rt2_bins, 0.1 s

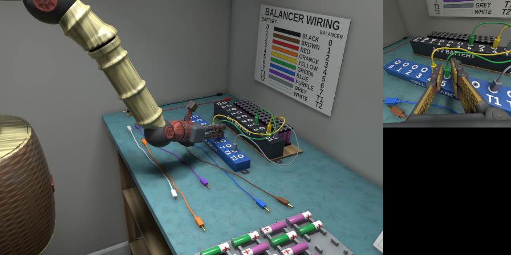R 740 -23 66, 88 36 -32, 38 -92 1, 19. Base. Camera 239 -877 576, 38 80 -45, 90 -43 0

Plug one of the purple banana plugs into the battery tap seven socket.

0 124 126 130 128 129 127 206 128 128 128
